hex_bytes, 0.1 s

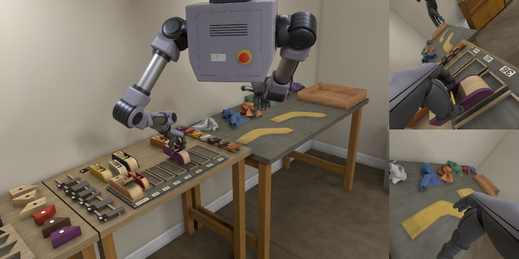R 311 681 1835, -6 100 -4, 38 6 92, 96, tips 15 -12 123, 26 105 124, 5 106 125, -16 106 122, -40 102 103. L -137 763 1567, -5 100 6, -72 0 -69, 43, tips 14 -18 124, 23 -75 125, 5 -76 125, -12 -41 57, -27 -39 52. Base. Camera 1698, -2 39 92, 100 6 0

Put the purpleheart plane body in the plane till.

8008008008008008000008008008008008008008008008008008008008008008008507E180A8067FC80AB4C800800800800800800800800800800800800800800800800800800
